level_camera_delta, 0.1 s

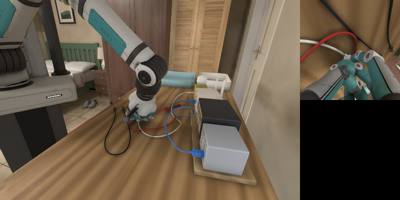R -46 302 515, -20 86 46, -8 -49 87, 24, tips 0 32 89, 11 0 144, -3 -11 124, 8 -14 107, -12 -2 145. Base. Camera 1162, 0 40 92, 100 -1 0

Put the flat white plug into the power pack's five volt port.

R507483501498508499507t500496510i482500488m490493484r504497486l517502488 B500500500
